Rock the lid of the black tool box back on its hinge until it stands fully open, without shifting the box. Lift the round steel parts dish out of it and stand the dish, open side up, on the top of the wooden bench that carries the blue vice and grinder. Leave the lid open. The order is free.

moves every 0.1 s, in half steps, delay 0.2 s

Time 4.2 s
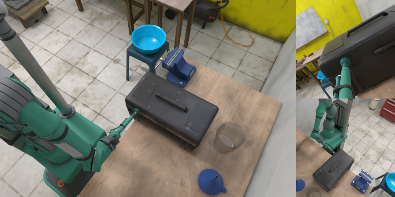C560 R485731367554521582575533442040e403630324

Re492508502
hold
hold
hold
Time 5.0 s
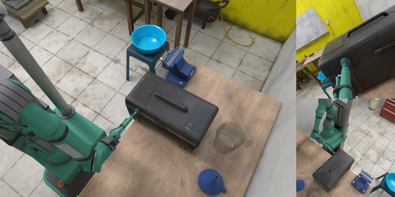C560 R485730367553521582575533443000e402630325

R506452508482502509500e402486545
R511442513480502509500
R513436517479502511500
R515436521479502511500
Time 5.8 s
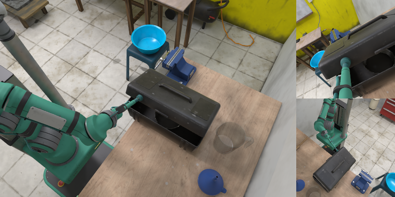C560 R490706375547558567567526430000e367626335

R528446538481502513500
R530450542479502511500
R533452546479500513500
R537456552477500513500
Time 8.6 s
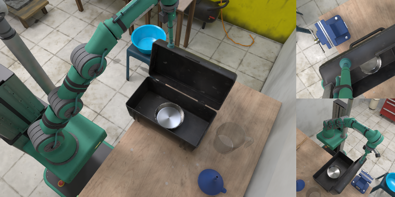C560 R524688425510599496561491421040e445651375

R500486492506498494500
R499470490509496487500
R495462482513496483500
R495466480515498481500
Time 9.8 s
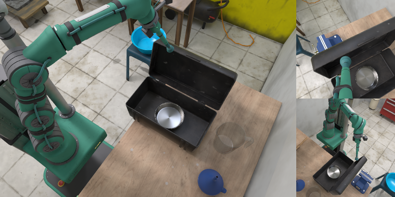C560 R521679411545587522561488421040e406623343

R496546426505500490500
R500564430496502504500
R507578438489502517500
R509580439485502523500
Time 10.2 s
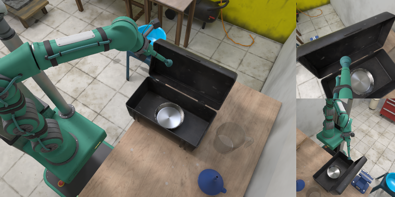C560 R520689395551582526560488421040e394621335

R507584444483502527500
R507586446483502525500
R507586448485502525500
R505588454487502525500
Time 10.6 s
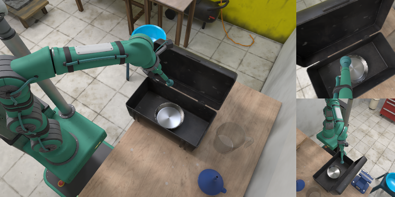C560 R522708383535593515561490422040e406623338

R504594462487502525500
R502594470487502525500
R501596478489502523500
R499598484491500523500
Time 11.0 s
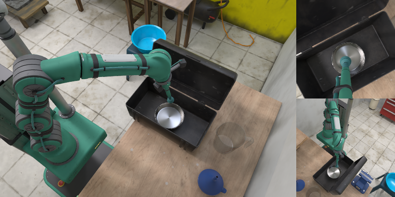C560 R523729374516599506562495421040e422628342

R499584490493500518500
R500562496495500514500
R498532498
R498510500498500502500
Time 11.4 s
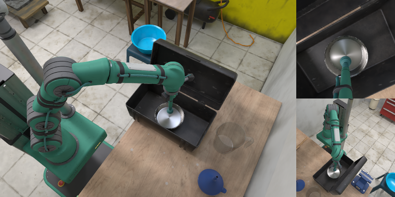C560 R523747372501600500562500421040e437636346

hold
hold
R498498498
hold
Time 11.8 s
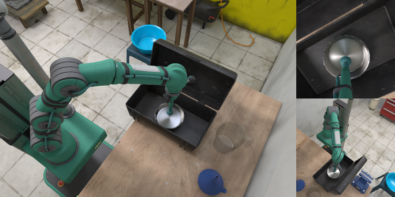C560 R523749372500600499562500421040e438636347

hold
R498496496
hold
R498496498
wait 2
R500518496
R500540496
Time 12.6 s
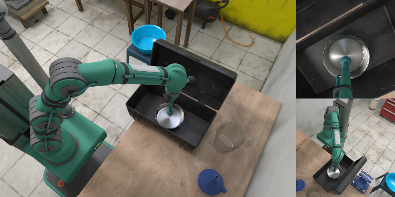C560 R523749372500600500562500421040e438636347

R500548496
R500542498
R498534498
R498524498
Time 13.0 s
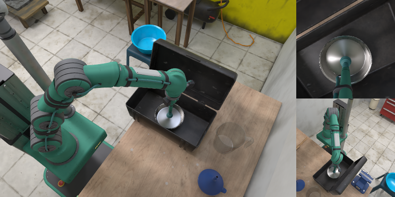C560 R523758372499600499562500421040e441639347

R500514500
R498508500
R498502498
hold
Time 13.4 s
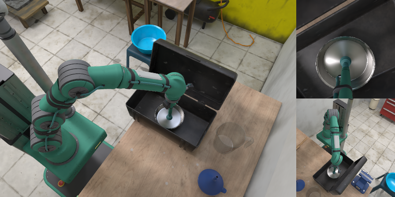C560 R524763372500600499562500421040e443640348

hold
R498498498502500500460
hold
hold
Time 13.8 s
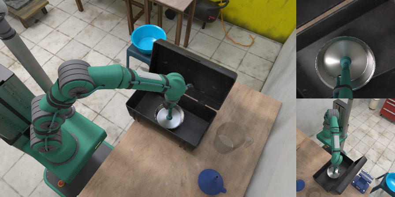C560 R523763372500600500562500421040e442640348

hold
hold
hold
hold
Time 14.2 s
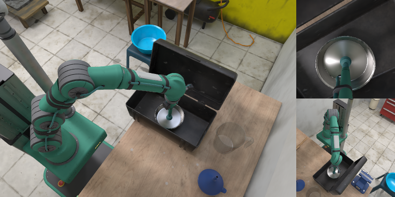C560 R523763372500600500562500421000e443640348

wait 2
R502498500
hold
R504498500
hold
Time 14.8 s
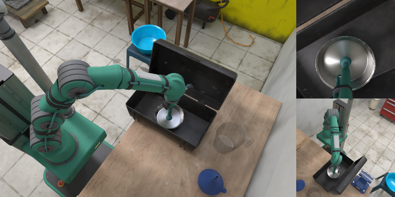C560 R523763372500600500562500421000e443640348

hold
hold
R500484500
R500464500
R502440500
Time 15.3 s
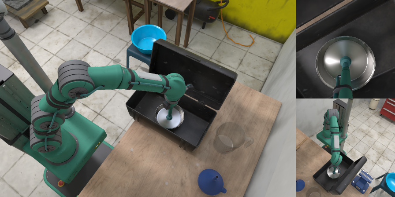C560 R523763372500600500562500421000e442640348

R502422500
R502406498
R500400498
R496398494
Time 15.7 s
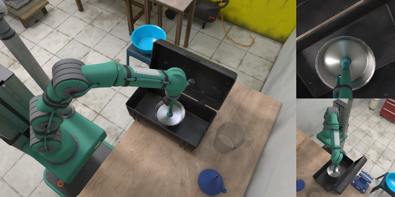C560 R524749372500600500562500421000e437636346

R491400484
R478418461
R460444438
R450470423
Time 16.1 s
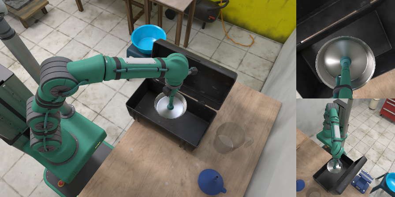C560 R522727369500600500562500421000e429631343

R447488415
R447496413
R445498413
R445504413
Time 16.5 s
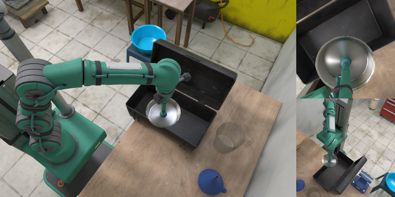C560 R511722352500600501562501421000e416625336

R447512417
R454534424
R462556436
R476578457e502498494
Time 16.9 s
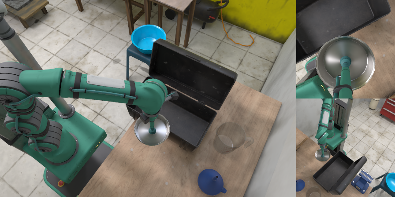C560 R499724333500600501562501421000e405623332

R487592479498500500500e522502497
R496600492e536508498
R500598498e542512500
R502582500e540512500
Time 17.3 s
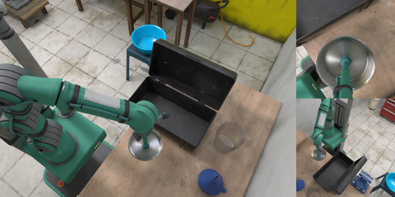C560 R494743325500600500562500421000e409624330

R500564498e534510498
R500544498
R500528498
R502514500
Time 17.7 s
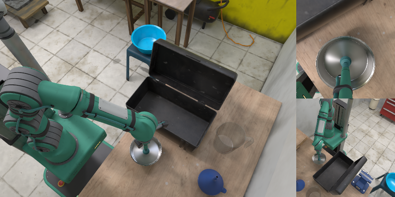C560 R494760325500600500562500422000e418626330

R502506500
hold
R500500498
hold
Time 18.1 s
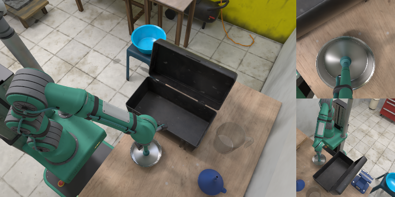C560 R494764325500600500562500422000e419627330

hold
R500502498500500500530
hold
hold
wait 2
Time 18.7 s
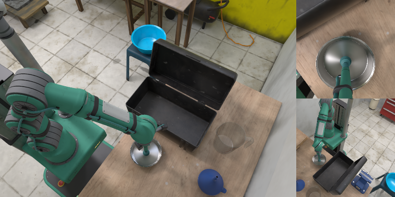C560 R494764325500600500562500422040e419627330

hold
R498488500500500498500
R498468500500500492500
R502442500499500484500
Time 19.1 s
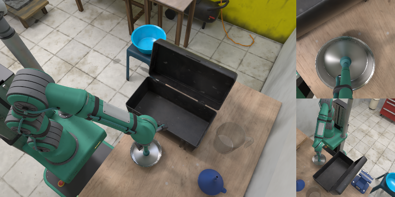C560 R494763325500600500562500421040e418627330

R508420500499500476500
R514414497498500470500
R520424497498500466500
R526438499498500466500
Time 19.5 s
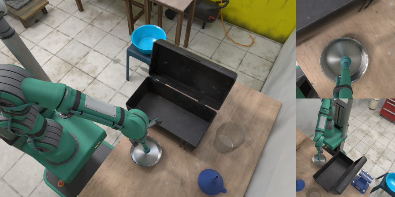C560 R496748325518598499561488422040e400622331

R530446498498500464500
R530448496498500464500
R528448496498500464500
R530448496498500464500
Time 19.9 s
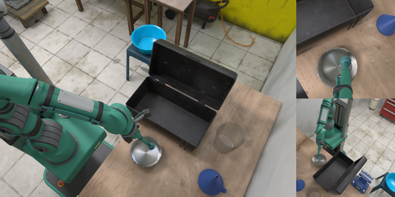C560 R502735325544590497555471422040e383622332

R530448496498500464500
R526454499498500468500
R520464499499500476500
R512478497499500486500
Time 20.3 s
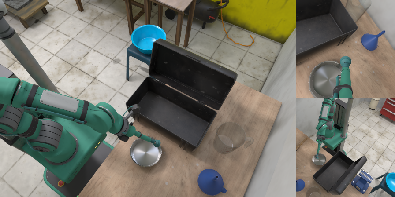C560 R508724324566575496546456423040e372623333

R506490498
R502498500500500498500
hold
hold
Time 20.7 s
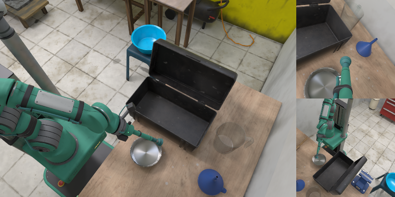C560 R510721324570571496543453423040e370624333

R500498498
hold
hold
hold
hold
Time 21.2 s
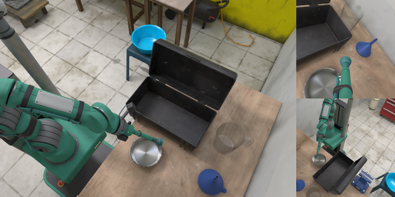C560 R510721324571571496543453423040e370624333

hold
hold
hold
hold
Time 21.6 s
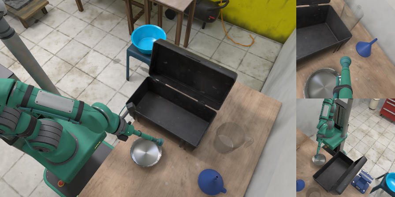C560 R510721324571571496543453423040e370624333

hold
hold
